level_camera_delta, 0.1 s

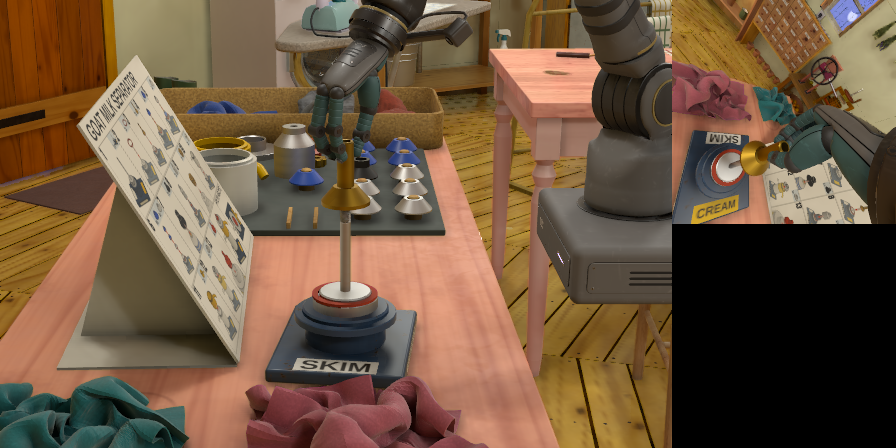R 10 289 1153, -3 100 2, -73 -1 -68, 11, tips 13 26 104, 17 50 105, 3 50 105. Base. Camera 1343, 0 31 95, 100 0 0

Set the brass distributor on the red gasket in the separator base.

R500537501500500501489t501512497i500493497m500497499 B500500500
